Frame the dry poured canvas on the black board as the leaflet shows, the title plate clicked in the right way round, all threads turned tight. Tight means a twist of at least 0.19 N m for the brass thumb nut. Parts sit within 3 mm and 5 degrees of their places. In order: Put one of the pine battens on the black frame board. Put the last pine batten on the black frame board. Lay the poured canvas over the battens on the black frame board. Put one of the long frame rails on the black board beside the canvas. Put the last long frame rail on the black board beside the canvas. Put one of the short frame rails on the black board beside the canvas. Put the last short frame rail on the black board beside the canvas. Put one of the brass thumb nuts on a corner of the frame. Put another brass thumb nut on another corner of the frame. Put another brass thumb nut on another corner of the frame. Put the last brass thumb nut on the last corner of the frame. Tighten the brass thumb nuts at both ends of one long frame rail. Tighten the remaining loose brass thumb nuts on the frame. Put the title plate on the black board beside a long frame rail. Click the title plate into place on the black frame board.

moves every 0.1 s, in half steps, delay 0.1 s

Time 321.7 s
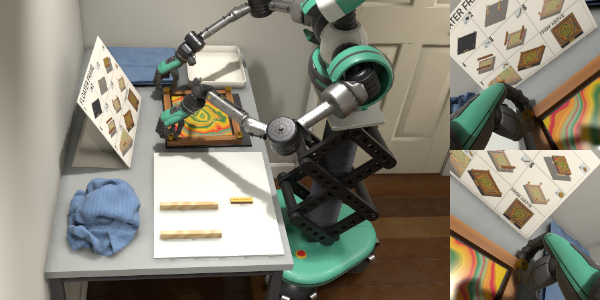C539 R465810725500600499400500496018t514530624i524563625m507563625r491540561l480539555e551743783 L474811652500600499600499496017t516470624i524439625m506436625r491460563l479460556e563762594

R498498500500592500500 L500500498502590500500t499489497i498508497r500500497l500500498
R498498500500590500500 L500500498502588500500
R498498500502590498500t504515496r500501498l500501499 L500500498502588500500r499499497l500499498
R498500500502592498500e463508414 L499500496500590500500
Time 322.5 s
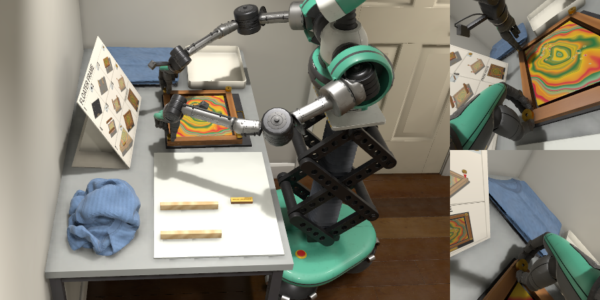C539 R464810725500600499461501592020t513528625i523562626m507563625r491540558l479540552e538749757 L474811651500600499532499405018t517470624i524438626m506436625r490460558l478460552e557757601

Rt501499500i500503500m500502500 Lt499502500i500499500m500498500
Rt501498500i500503500m500503500 Lt499503500i500498500m500498500
Rt501496500i500506500m500505500r500500502l501500502 Lt499504500i499493499m500496500r500500502l500500502
Rl500500502 Li499493499r500500503
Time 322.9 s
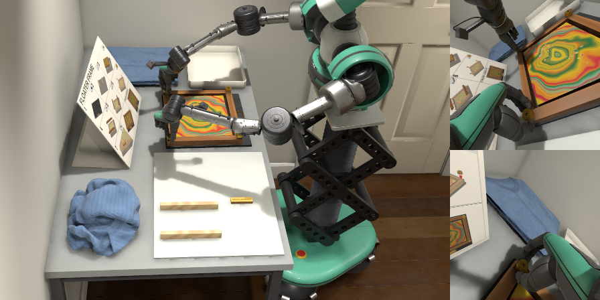C539 R464810725500600499462501593024t514526625i524565626m507566625r491539558l479539553e538749757 L474811651500600500531500405023t516473624i525436626m506433625r491460559l478460553e557757601

Rt501499500i500503500r500500505l500501504 Li499496500r500501503
R502498500500486500500r499500503l500500503 L500500502498486500500r500500502l500500502
R502498500500450500500l500500504 L500500500498450500500t500501500r500500502
R502500502500420500500r500500502l500500502 L502500502500420500500r500500502l500500502
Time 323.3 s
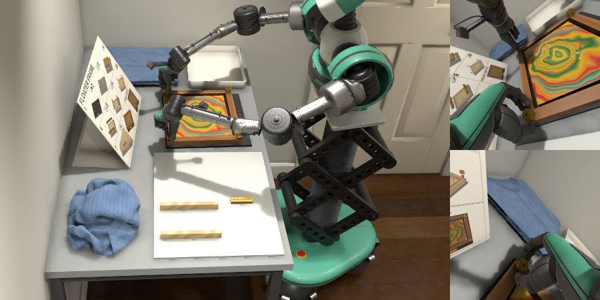C539 R464810724500600499461501592032t515523625i523570626m507570625r491539562l479539556e539749758 L474811651500600499532499405030t515475624i524430625m506430625r491461562l478460555e557757600

R504498501500410500500r500500502l500500502e532484580 L505498503502412500500r499499503l501501503
R504498499500410500500 L503498504502412500500e523516476
R502500500498410500500r500501501 L500498502500408500500r500500502
R500500500498408500500r500501501 L498498502500406500500r500500501
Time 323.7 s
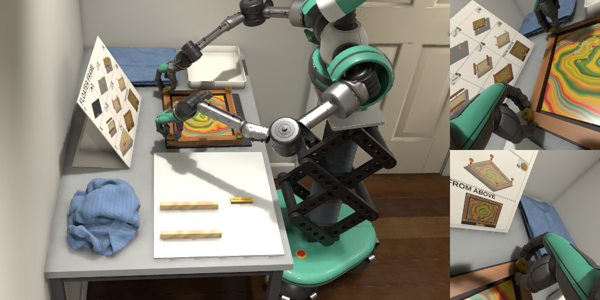C539 R465810724500600500413500549031t515524625i523570626m507570625r490539565l478539559e545746774 L474811651500600499582499443031t515476624i524430626m506430625r490460565l479461559e564760591

R502498502498406500500r500501501 L498500502500406500500
R502498502498408500500 L500500500500408500500
R500498500498416500500e513480522 L500498500500416500500
R498498500498424500500 L500500500498422498500
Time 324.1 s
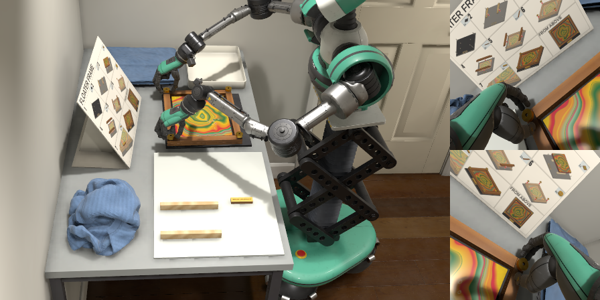C539 R465810724501600500402501482031t515524625i523570626m507570625r490540566l478539560e552744784 L474811652500600500600500509031t515476624i524430626m506430625r490460566l479461559e563764597

R496496503498426502500 L500502498498424498500e473498565
R498498502498426500500 L500500500500424498500e471486567
R498498500498426500500t500505500i500496500m500496500 L500500500500422498500t500497500i500504500m500504500
R498498500498420500500t500506500i500495500m500495500 L500500500500418498500t500496500i500506500m500505500
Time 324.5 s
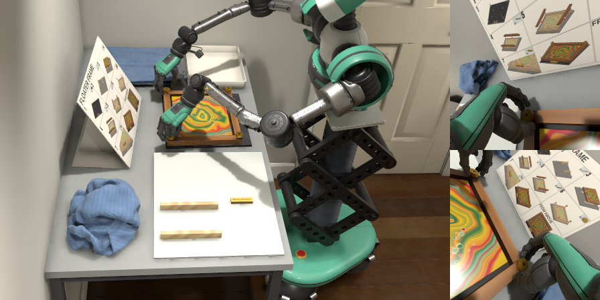C539 R465810725501600500422501438031t515524625i523570626m507570625r490540566l478539560e552743784 L474811651499600500583501556031t515476624i524430626m506430625r490460566l479461559e558764609

R500498498498422500500t500506500i500494500m500495500 L502502500499422496500t500496500i500506500m500505500
R502498498498452502500t500506500i500494500m500495500 L502500502497454496500t500496500i500506500m500505500
R502498498500494502500t500500499i500494500m500495500 L502500502498496498500t500496500i500506500m500505500
R500500500502540500500t500503499i500498500m500499500 L502498500500540500500t500502500i500506500m500500499e509508448
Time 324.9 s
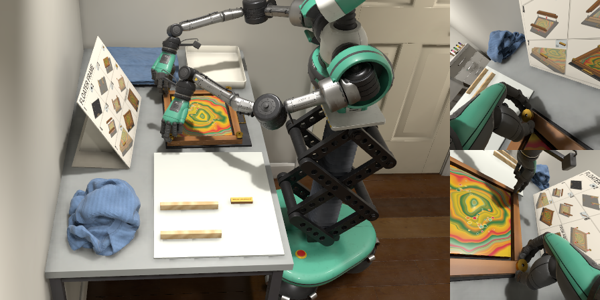C539 R465810725500600499468499405021t515528625i524563626m507564625r490540566l478539560e547747776 L473811651500600499539501592021t515472624i524437626m506435626r490460566l479461559e554761626

R500500502502572500500t500509498i500497499m499498499r500500499l501500499e527474545 L502500500500572500500t500498499i500502499m500503498
R502500502500578500500t501515496i499496498m499495497r500500497l501500497 L504500499500580500500t500491498i499503498m500505498r500500498l500499499
R502498500500574500500t502517495i499493497m499492496 L504500501500576500500t500484496i499505498m500507498r500500497l500500497
R502500498500574500500r500500497l501500497e512496514 L502500502500576500500i499507498r500500497l501500497
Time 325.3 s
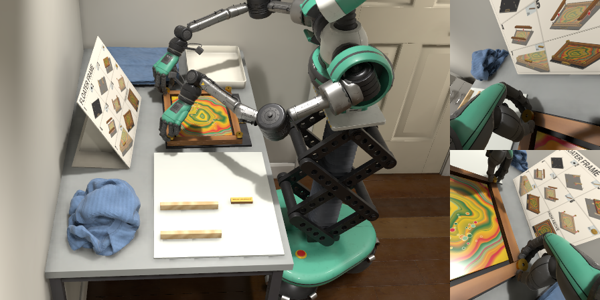C539 R465810725501600500432500427018t515530625i524562626m506564626r490540565l479539558e551743783 L474811651500600499574501567019t516472624i524439626m506437625r490460566l479461559e556763612

R500498498500578500500t502514496r500500497l501500498e509518505 L502500500502578500500i499508497m499507497r500500497l501500497
R500498500500582500500i498493498l500500498 L502498500502580500500r500500497
R500498500500588500500m500491497r500500497l500500498 L502498500502586500500r500500497l500500498
R500498500500592500500 L502498498502590500500r500500497l500500498e517480451
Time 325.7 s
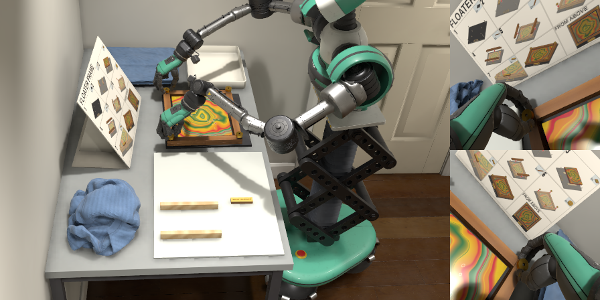C539 R465810724501600500405501469017t515531624i524562625m506564625r490540561l479539556e552744785 L474811652500600499597500523017t516470624i524439625m506437625r490460562l479461556e561763598

R500498500500592502500r500501497l500501498 L502498498502592500500
R500498500502592500500 L502498498502592502500r500499497l500499498
R500498502502590500500t502513497m500492497l500501498 L502498498502590502500
R500498502502588500500t501510497i499494498m500494497r499501498e463510429 L500498498500588500500
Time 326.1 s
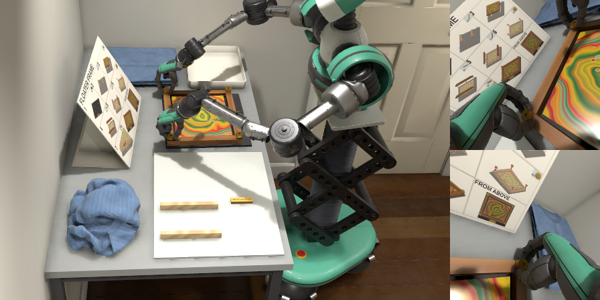C539 R465810724500600499410501543018t515531624i524562625m506564625r490541558l479540553e547748775 L474811652500600499587499450017t516470624i524439625m506437625r490460559l479460553e563759591

R500500502500590498500l500501499e462502421 L500498498500590500500t499487496i498507498r500499499l500499499
R500500502500582498500t500507498i499496499m500496498r500501499 L500498498502584500500t499491498i499505499m500505499
R502498500502550500500t500503500i500499500m500499500r500500501 L500498498502552500500t500497500i500502500m500502500
R502498500502510500500t501500500i500501500m500501500r501499501l500499501 L500498500502512500500t500501500i501500500m500499500r500501500l500501501
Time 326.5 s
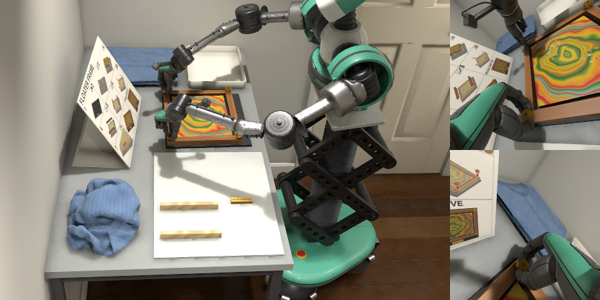C539 R465810725500600498454501589018t515530624i524562625m507563625r490542556l478541551e539750760 L474811651500600498539499408017t516470624i524439625m506437625r490459557l478459552e558757599

R502498502500462500500t500499500i500502500m500501500 L500500498500462500500t500501500i500499500m500498500
R502498500500426500500t500498500i500502500m500502500e523484571 L500500500500424500500t499501499i500498499m500498499
R502498500500412500500t500498500i500503500m500503500 L502498502500412500500t499502500i500497500m500498500e532516453
R502498500500408500500t499495500i500505500m500505500r500500502l501500501 L502498502502412500500t499504500i500494500m500496500r500500502l501500501
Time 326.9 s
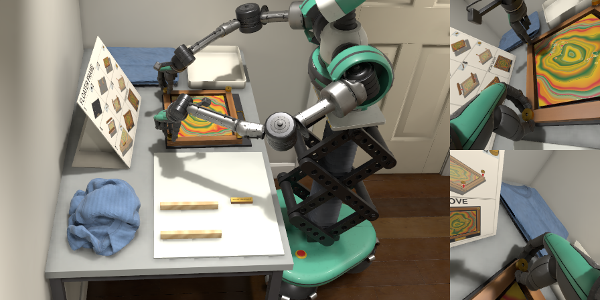C539 R465810725500600499444501583022t516528625i524564625m507565625r491541557l478540552e541749765 L474811651500600498550499414021t516472624i525437626m506435625r491460557l478460552e561758594

R502498500498408502500t500496500r499500504l500500503 L498498500502408500500i499494500m500495500l501501504
R502500500498406502500i500503500r499499504l500499503 L498500500500406500500m500497500r500499505l500501503
R502500500498406500500r499500505e536482551 L498498502500406500500r500501504
R502498500498406500500r500500504l500500502 L498498502500408500500m501500500r500501503l500500502
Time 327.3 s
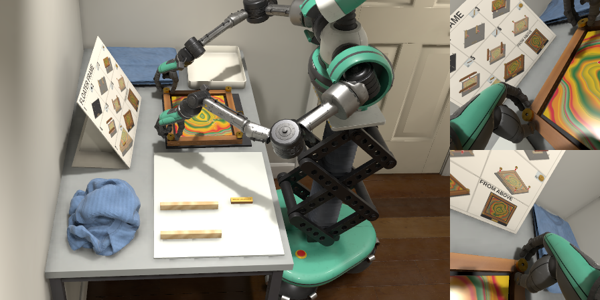C539 R465810725500600500402500521031t516524625i524569626m507570625r490540561l478540555e549746779 L474811651500600499596500472030t515475624i524430625m506430625r491460560l479461555e564761592

R500496500498412500500t499500500r500501503l501500502 L500500500498414500500r500501503
R500498500498420502500r500500502e508486513 L500502500498420498500
R498498500498424502500l500500502 L500500500500424498500l501500502
R498498500498426502500l500500502 L500500500500426498500r499499501
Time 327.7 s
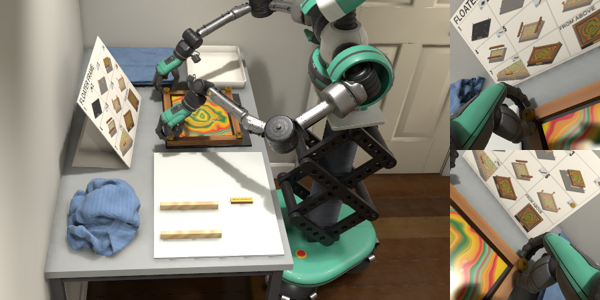C539 R465810724501600500409501458032t515523625i524570626m507570625r490540565l479539557e552742785 L474811652499600500594501535031t515476624i524430625m507430625r491461564l478461557e560764602

R498498500498426500500t500505500i500497500m500497500 L500502498498424498500t500498500i500502500m500502500r499499502l500500502e473490575
R498498500498420500500t500507500i500494500m500495500 L500500500498418498500t500495500i500504500m500504500
R500498498498418502500t500507500m500495500 L500500500500418498500i500504500m500504500r500500501
R502498498498446502500t500506500i500494500m500495500 L502500502500448498500t500496500i500504500m500504500
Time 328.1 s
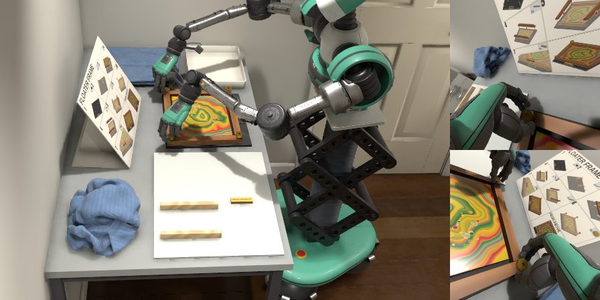C539 R465810725501600500440501420028t515526625i524568626m507569625r490540566l478539559e550745781 L474811651499600500566501576029t516475624i524431625m507431625r490460566l479461559e555763617

R502498498498486500500t500501499i500494500m500495500 L502500500498486498500t500501500i500504500m500504500
R500498500502532500500i500494500m500499500 L502498498498532498500i500505500m500505500
R500500500502566500500t500507498i499498499m500498499e524476543 L502498500500568500500i500505500m500499500
R500498502500578500500t501514497i499498498m499496498r500500498l501500499 L504500499500580500500i500505500
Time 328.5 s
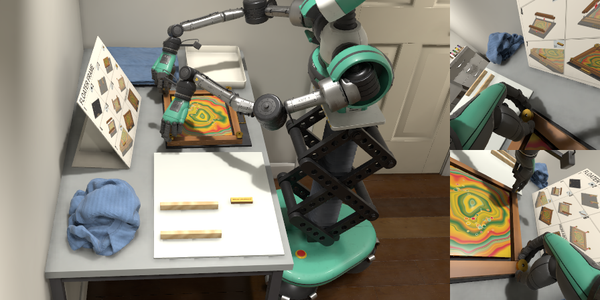C539 R465810724501600500458500409020t515528625i524561626m507564626r490540566l478539559e548747778 L473811651500600499548501588021t515473625i524437625m507436625r490460566l478461560e554762622

R502498502500576500500t502518496i498495498m499493497r500500497l501500497 L502500502500576500500t500496499i500501499m500502499e520504418
R502500500500576500500i499493498m499492497e515494518 L501500504502574500500t500491498i499504498m499506499r500500498l501500499
R500500498500578500500r500500497l501500498e511518506 L502500502502576500500t501486497i499506498m499508498r500500497l501500497
R500498500500580500500m500491496r500500497l500500498 L502498500502580500500t501486496i499507498m500508497r500500497
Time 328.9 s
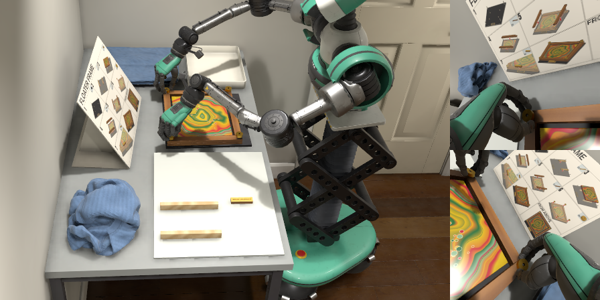C539 R465810724501600500416501446017t515532625i524562626m506565626r490540563l479539557e552742785 L474811651500600499588501547019t516472624i524438625m506437625r490460566l479461559e559763605

R498498500500584500500l500500498 L502498500502584500500t500487496r500500497l501500497
R498500500500590500500i498492497r500500497l500500498 L502498500502588500500m500508497r500500497
R498498502502592502500 L502498500500590500500t499488497r500500497l501500498
R500498502502592500500t502515495r500501497l500501498 L502500500502592500500r500500497l500500498
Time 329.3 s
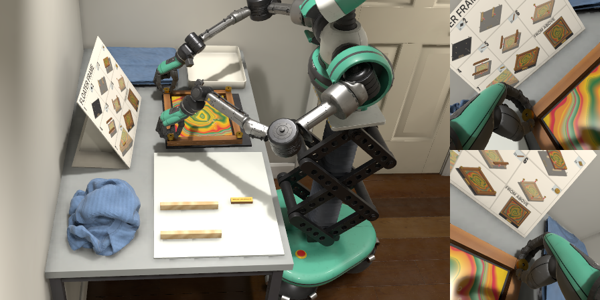C539 R465810724501600499400501506017t515531625i524562625m506565625r490540560l479540554e551746782 L474811651500600499599499485017t517470624i524439625m507437625r490460562l479461556e563762593

R500498502500592500500 L502498500502590500500
R500498502502590500500e461510429 L502498498502588500500r500499497l500500498
R500500502502588500500r500501499l500501499e460500423 L500500498502588500500
R500500502502586500500t501513497i499494499m500494498 L500500498502586500500t499491497i499506498m500507497l500499499
